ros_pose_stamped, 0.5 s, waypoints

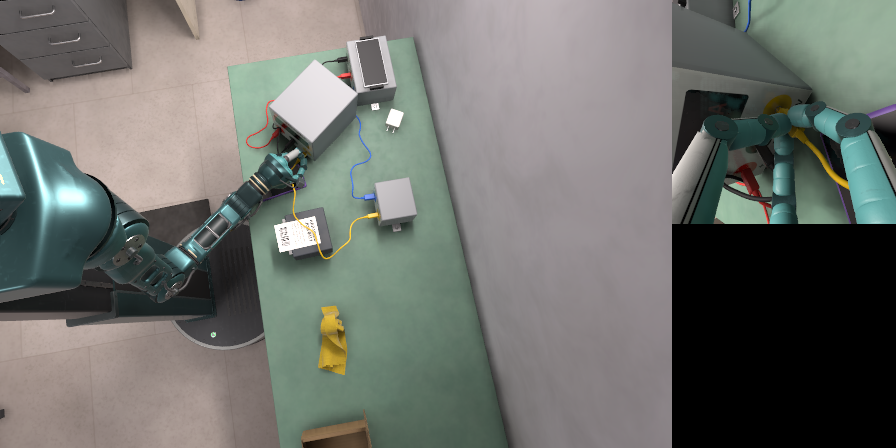R 401 250 52, 65 48 -59, -51 -30 -81, 2, tips 0 -2 146, 11 6 151, -12 7 151. Base. Camera 419 -197 1253, 4 19 -98, 98 -19 0
pose: {position: {x: 0.4007, y: 0.2495, z: 0.0519}, orientation: {x: -0.783, y: 0.426, z: -0.195, w: 0.410}}
gripper: {position: 0.0020}
thumb: {thumb_x: 0.0000, thumb_y: -0.0017, thumb_z: 0.1462}
index: {index_x: 0.0111, index_y: 0.0064, index_z: 0.1507}
middle: {middle_x: -0.0117, middle_y: 0.0068, middle_z: 0.1514}
base: {forward: 0.0000, left: 0.0000, turn_left: 0.000}

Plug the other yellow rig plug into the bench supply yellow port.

pose: {position: {x: 0.4040, y: 0.2524, z: 0.0515}, orientation: {x: -0.781, y: 0.426, z: -0.196, w: 0.412}}
gripper: {position: 0.0000}
thumb: {thumb_x: -0.0010, thumb_y: -0.0015, thumb_z: 0.1459}
index: {index_x: -0.0060, index_y: -0.0026, index_z: 0.1407}
middle: {middle_x: 0.0063, middle_y: -0.0033, middle_z: 0.1404}
base: {forward: -0.0001, left: 0.0000, turn_left: 0.000}
